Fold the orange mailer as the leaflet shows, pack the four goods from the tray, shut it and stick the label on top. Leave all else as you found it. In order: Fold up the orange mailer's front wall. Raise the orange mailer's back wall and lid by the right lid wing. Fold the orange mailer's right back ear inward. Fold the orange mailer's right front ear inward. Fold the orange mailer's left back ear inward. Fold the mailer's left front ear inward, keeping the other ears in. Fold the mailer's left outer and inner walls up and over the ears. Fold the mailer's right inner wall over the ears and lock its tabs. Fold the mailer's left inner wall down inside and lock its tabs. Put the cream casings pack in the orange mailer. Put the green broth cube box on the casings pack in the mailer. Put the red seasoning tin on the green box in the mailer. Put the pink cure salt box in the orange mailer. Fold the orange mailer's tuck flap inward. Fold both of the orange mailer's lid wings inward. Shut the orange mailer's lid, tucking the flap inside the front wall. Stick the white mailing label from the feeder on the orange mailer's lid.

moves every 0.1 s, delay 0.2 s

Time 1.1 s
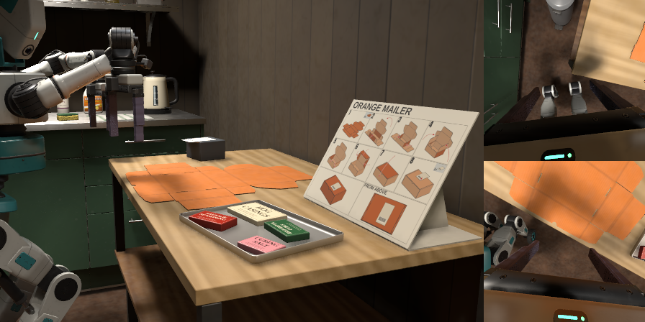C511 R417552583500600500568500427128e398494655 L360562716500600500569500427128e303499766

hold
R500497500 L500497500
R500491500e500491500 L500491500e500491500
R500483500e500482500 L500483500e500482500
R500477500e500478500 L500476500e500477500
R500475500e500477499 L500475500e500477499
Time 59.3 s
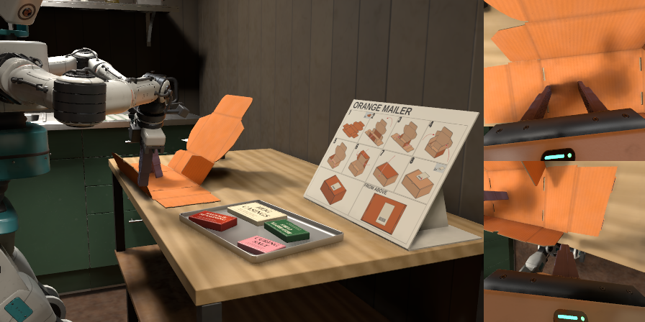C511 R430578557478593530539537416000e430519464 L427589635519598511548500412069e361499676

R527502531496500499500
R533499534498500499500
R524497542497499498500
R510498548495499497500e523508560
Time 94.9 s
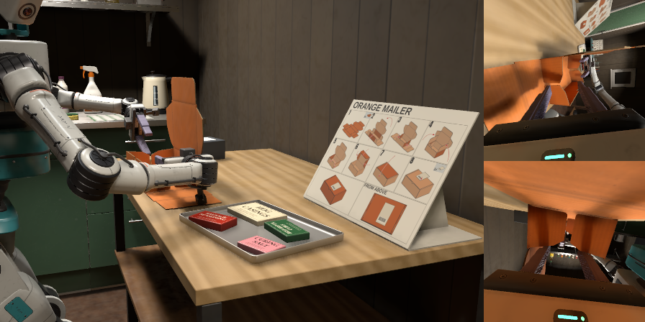C511 R445568597455504589411501455070e426554481 L420567649540545420520411460065e320526694

L506507490517500509500
L504508493517500509496
L503507495517500508500
L503506496517500508497
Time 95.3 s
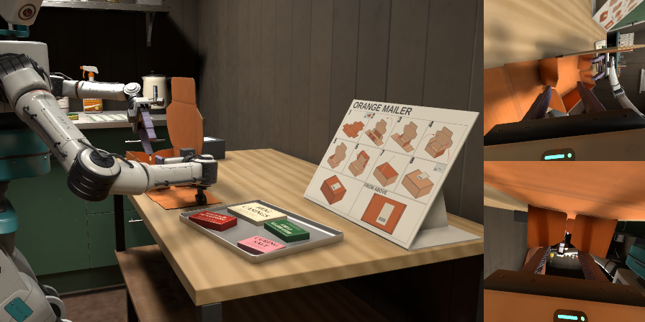C511 R445568597455504589411501455070e426555481 L423569642533568434530426439061e327518694

L502506497517500509500
L501507498518500509500
L501508500518500508500
L501509500517500508500e528481487
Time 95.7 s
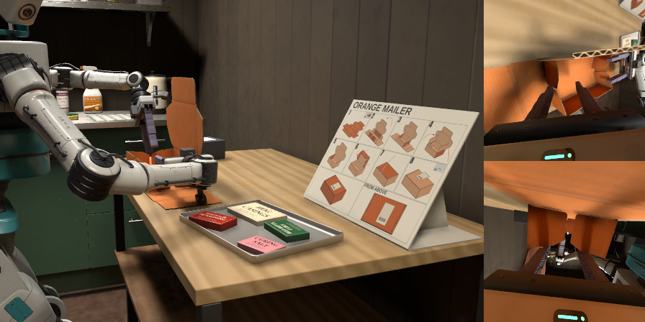C511 R445568597455504589411501455070e426555481 L424572641523586454538449423058e338509691

L501511499517500509500e528482485
L501513500517500509492e530486482
L500517500517500509500e531489479
L499520502516499508500
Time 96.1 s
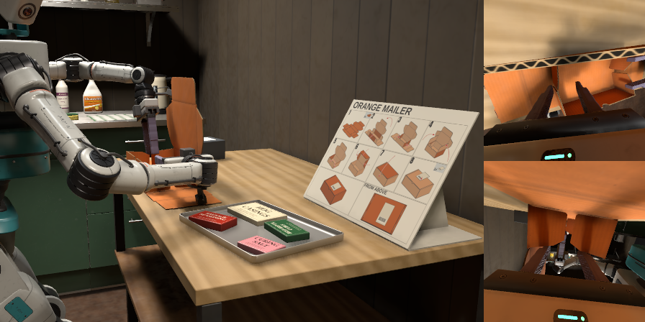C511 R445568597455504589411501455070e426555481 L424576641511597479543476413058e350502685

L495522510512500505500
L491521519507500503500
L493514515
hold
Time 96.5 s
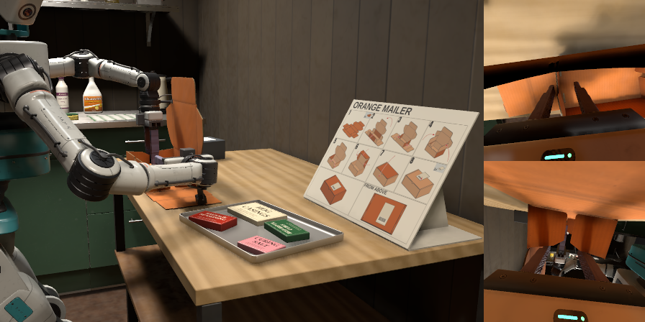C511 R445568597455504589411501455070e426555481 L422584644501600499544499410050e357502680

L500501500
L500500500500500500460
L500500500500500500460
L501500500500500500460
hold
